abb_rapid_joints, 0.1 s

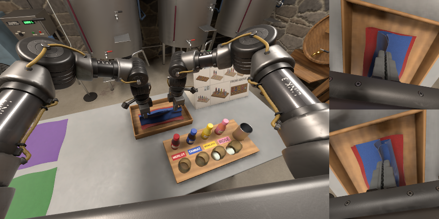R joints 99 10 -120 82 -63 12 62, 572 -124 76, 0 0 -100, -98 -19 0, 2. L joints 98 2 -116 84 -65 10 93, 539 50 75, 0 0 -100, 98 19 0, 2. Torso joints 778. Base. Camera 126 -9 619, 63 -7 -77, -12 -99 0
T_ROB_R: MoveAbsJ [98.9,10.1,-119.8,82.3,-63.3,12.3,61.8], vmax, fine, tool0;
T_ROB_R: g_MoveTo 1.9;
T_ROB_L: MoveAbsJ [97.7,2.5,-116.1,83.7,-65.3,10.5,92.7], vmax, fine, tool0;
T_ROB_L: g_MoveTo 2.0;
Set_torso [778.1];
Set_base [0.0,0.0,0.0];

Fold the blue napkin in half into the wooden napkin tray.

T_ROB_R: MoveAbsJ [97.5,10.7,-120.7,84.3,-61.8,10.2,63.2], vmax, fine, tool0;
T_ROB_R: g_MoveTo 1.2;
T_ROB_L: MoveAbsJ [95.9,2.4,-116.4,85.1,-64.5,8.3,94.1], vmax, fine, tool0;
T_ROB_L: g_MoveTo 0.0;
Set_torso [782.0];
